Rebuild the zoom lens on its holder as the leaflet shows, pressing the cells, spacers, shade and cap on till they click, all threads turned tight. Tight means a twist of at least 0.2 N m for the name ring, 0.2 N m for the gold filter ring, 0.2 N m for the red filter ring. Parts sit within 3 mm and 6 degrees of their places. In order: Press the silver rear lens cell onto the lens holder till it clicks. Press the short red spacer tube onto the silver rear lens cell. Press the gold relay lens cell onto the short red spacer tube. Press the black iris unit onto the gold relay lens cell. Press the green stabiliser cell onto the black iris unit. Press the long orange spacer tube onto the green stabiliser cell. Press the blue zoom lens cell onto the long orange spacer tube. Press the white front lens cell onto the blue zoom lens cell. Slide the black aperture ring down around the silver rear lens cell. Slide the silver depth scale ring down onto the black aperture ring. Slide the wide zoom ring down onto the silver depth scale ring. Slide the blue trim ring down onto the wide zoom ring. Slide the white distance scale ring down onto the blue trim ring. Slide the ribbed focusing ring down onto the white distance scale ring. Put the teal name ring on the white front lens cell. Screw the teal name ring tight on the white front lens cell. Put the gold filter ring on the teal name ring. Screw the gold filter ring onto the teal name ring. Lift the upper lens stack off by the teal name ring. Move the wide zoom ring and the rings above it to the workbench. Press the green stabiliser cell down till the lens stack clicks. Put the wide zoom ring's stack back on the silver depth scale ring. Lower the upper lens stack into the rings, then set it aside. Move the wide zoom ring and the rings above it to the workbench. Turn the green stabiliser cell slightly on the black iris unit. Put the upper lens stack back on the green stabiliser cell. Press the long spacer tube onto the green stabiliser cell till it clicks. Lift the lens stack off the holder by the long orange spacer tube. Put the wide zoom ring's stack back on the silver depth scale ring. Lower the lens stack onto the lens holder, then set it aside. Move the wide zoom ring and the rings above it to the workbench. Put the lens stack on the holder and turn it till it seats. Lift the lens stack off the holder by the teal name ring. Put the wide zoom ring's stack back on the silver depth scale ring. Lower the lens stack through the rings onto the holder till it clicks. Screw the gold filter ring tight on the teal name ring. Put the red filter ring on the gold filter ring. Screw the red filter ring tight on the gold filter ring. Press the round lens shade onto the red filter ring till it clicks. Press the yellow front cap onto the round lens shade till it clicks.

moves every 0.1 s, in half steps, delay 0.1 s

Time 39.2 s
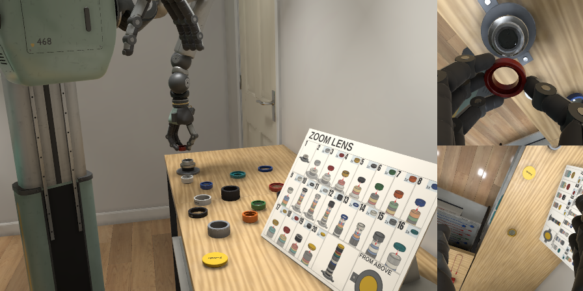C514 R471503478500600501577499564126t500425645i523574647m500574647r477574647e394422478 L461600657500600501588500453036t500522643i523476646m500469647r477487643e490459661

L498498499
hold
hold
L505504503504500507500e510500491
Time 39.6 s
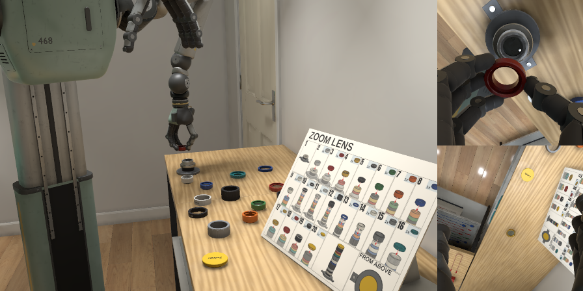C514 R471503481501600500577500564126t500425645i523574647m500574647r477574647e394422478 L461601659500600500588500453036t500522643i523476646m500469647r477487643e490458662

R495496505 L511514514507500513500e519502485
L514522517506500509500e520516487
L513526513503500503500e513522495
L508528506
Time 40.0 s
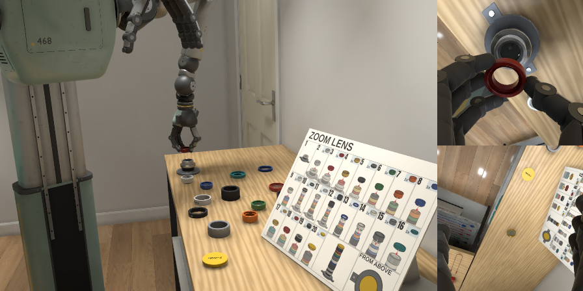C514 R471503480501600500577500564126t500425645i523574647m500574647r477574647e394422478 L463604660494600503588507453036t500522643i523476646m500469647r477487643e493460659

L502526501
L498520499
L498516499
L499512502
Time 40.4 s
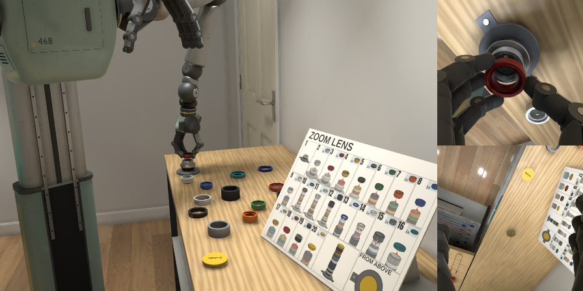C514 R471502481501600500577500564126t500425645i523574647m500574647r477574647e394422478 L465609661493600503588508453036t500522643i523476646m500469647r477487643e495466659

L497510503
L496508501
L498504500t500483494i500511497m500520494r500501500
Lt500494499i500504499m500507499r500501500
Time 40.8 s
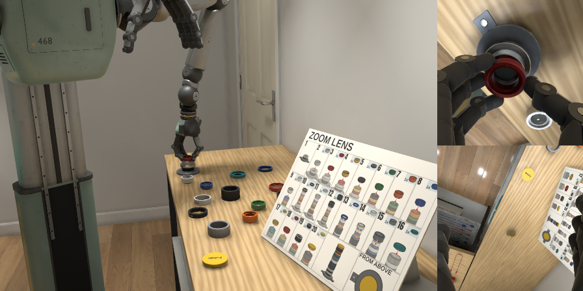C514 R471502481501600500577500564126t500425645i523574647m500574647r477574647e394422478 L464612661493600504588508453036t500522643i523476646m500469647r477487643e496468659

L498502500t500501500i500499500m500500501r500499500
Lm500499500
Lt500501500r500498500
Li500499500m500500499
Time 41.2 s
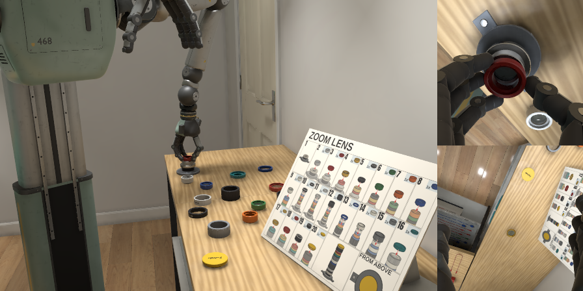C514 R471503480501600500577500564126t500425645i523574647m500574647r477574647e394422478 L464612661493600504588507453040t500524644i523474646m500467648r477487643e496469659

Lt500503500i500498500m500498500r500496501
Lt500504500i500496500m500497500r500495501
Lt500504500m500497500r500495501
Lt500502500m500499500r500497500
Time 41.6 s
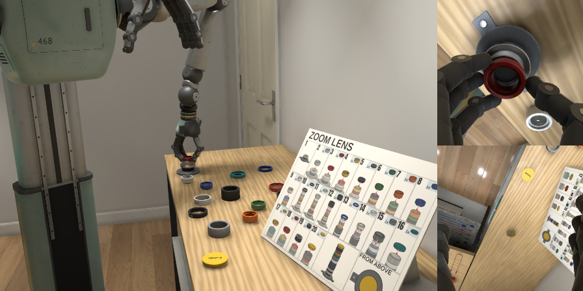C514 R471503481500600500577500564126t500425645i523574647m500574647r477574647e394422478 L465612661493600504588507453043t500526644i523472646m500465647r477483643e496469659

L496496501t500502500i500500499m500501500r500496501
L495488503497500495500t500503501i500501500m500503500r500492502e505498495
L493478506496500491500t500502501m500502499r500491503e503496495
L493476506496500493500i500501501m500505500e500488498
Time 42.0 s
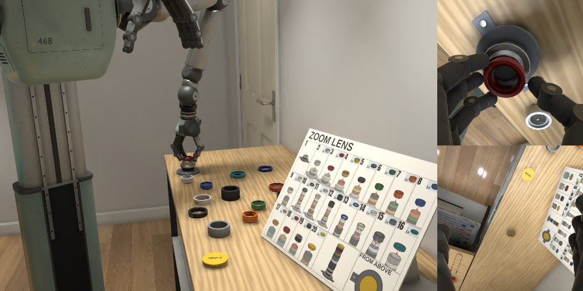C514 R471502481501600500577500564126t500425645i523574647m500574647r477574647e394422478 L465612661494600503588507453047t500528644i523470646m500464647r477480644e497469658

L495480505t500499501i500503501m500507500r500498502
L497488503t500496500i500504500m500510500r500504500
L497496503t500495500i500505500m500511500r500505500
L496502501t500495500i500505500m500505500r500505500
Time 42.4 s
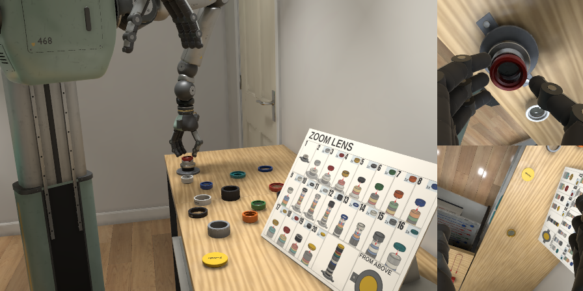C514 R471502480501600500577500564126t500425645i523574647m500574647r477574647e394422478 L464608662498600501588502453040t500529645i523473647m500471647r477473647e496466658

Lt500495500i500505500m500504500r500504500
L498504500t500493498i500503499m500503499r500503499
L498508500t500499500i500501500m500502500r500501500
L498508500t500497500i500502500m500502500r500501500e509514494
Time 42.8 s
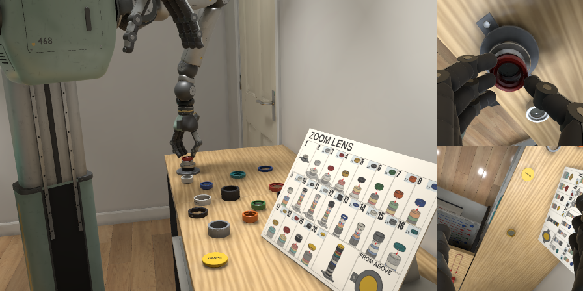C514 R471503481500600500577500564126t500425645i523574647m500574647r477574647e394422478 L464608663498600501588502453028t500523645i523478646m500478647r477478646e497467658

L500508498t500494498i500504499m500504499r500504499e512512491
L500510498t500492498i500505499m500504499
L500512498t500493498
L500514498t500495499i500501500r500501500
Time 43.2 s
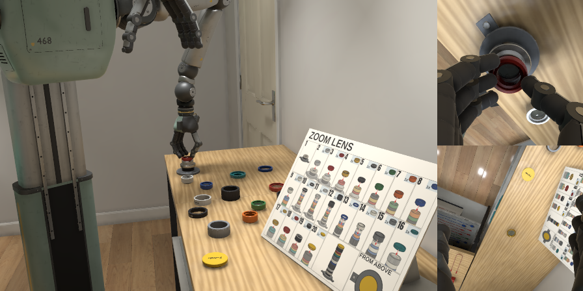C514 R471502480501600500577500564126t500425645i523574647m500574647r477574647e394422478 L464609663498600501588503453025t500521644i523481646m500479646r477480646e498468657

L500514498t500496499
L500514498t500498500
Lt500500501i500499502m500500501r500499501
Lt500501501i500498502m500499501
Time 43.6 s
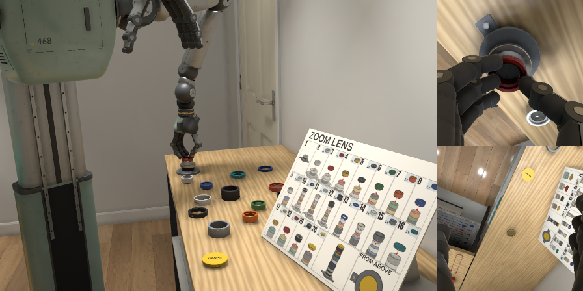C514 R471503480501600500577500564126t500425645i523574647m500574647r477574647e394422478 L464610663498600502588503453018t500518643i523483644m500482645r477482645e498469657

Lt500502501i500497502m500498501r500499501
L500508498t500503501r500499500
L498496499r500499500
L496484501m500498501
R496498501 L496476501t500504501i500497501m500498500r500498500
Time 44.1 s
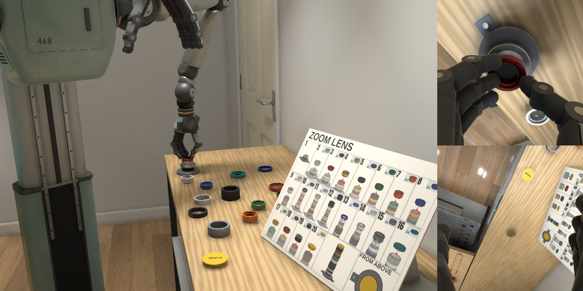C514 R471503481500600500577500564126t500425645i523574647m500574647r477574647e394422478 L464609662498600501588502453021t500519644i523481646m500481646r477480646e498469657

L499470496t500504501i500497500m500497500r500497500
L512464483500500498500t500507501i500494500m500494500r500494500
L531460464499500496500t500509500i500491500m500491500r500492500
L555472444t500511500i500489500m500489500r500490500
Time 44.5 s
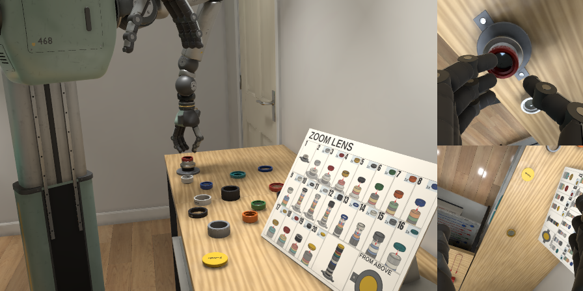C514 R471502481501600500577500564126t500425645i523574647m500574647r477574647e394422478 L466602660499600501588502453030t500524645i523477646m500477646r477476646e497461656

L575490427498500499500t500512500i500488500m500488500r500489500
L586500420t500512500i500489500m500489500r500489500
L586504420500500500500m500493500
L585506418t500505500e503514503
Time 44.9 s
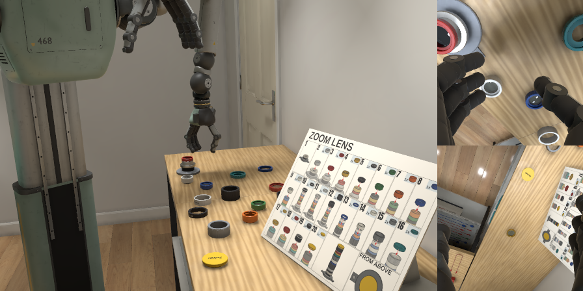C514 R471503480500600500577500564126t500425645i523574647m500574647r477574647e394422478 L483600644500600500588500453055t500537645i523464646m500464646r477464646e495453655

L583508419
L581508419
L581506419
L583506419
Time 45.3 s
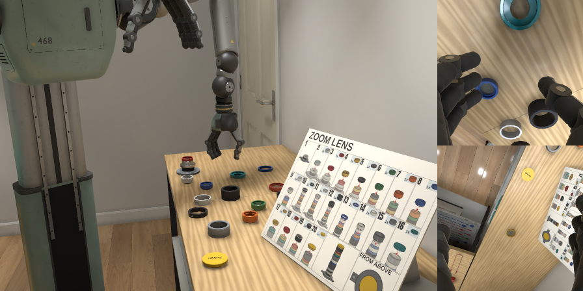C514 R471502481501600500577500564126t500425645i523574647m500574647r477574647e394422478 L503602626500600500588500453060t500540645i523461646m500462646r477462646e497458655

L583508419
L583508419
L583506419
L585506418
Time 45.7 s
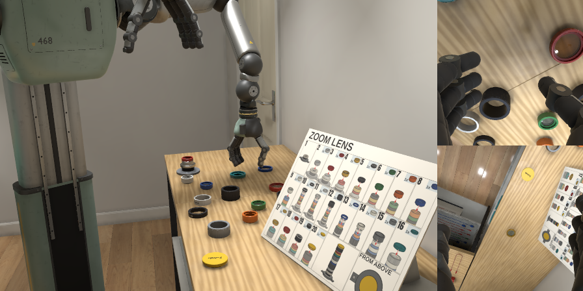C514 R471503481501600500577500564126t500425645i523574647m500574647r477574647e394422478 L519603610500600500588500453060t500540645i523461646m500462646r477462646e502471653

L583506417502502500500
L583506417
L585506416
L585506418
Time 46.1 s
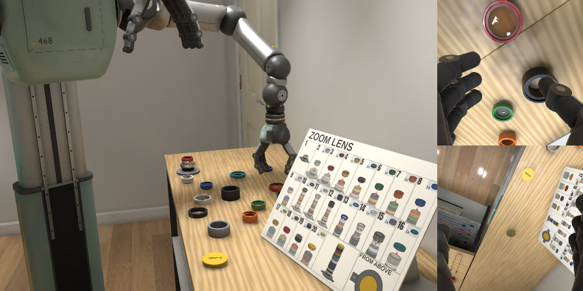C514 R471502481501600500577500564126t500425645i523574647m500574647r477574647e394422478 L541605589500600500588501453060t500540645i523461646m500462646r477462646e508491645

L585506418500500498500e529570407
L583506419
L583506419
L579512424
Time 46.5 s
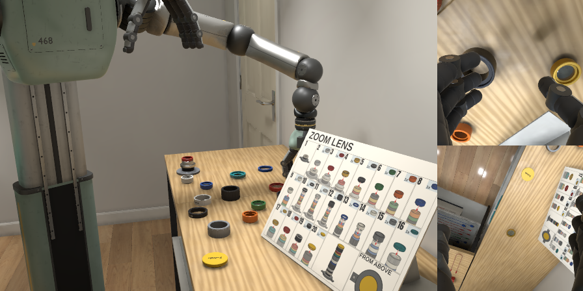C514 R471503481501600500577500564126t500425645i523574647m500574647r477574647e394422478 L560607571499600500588501453060t500540645i523461646m500462646r477462646e514506625

L571516434e517514364
L549524455
L529532477501500496500
L511526493
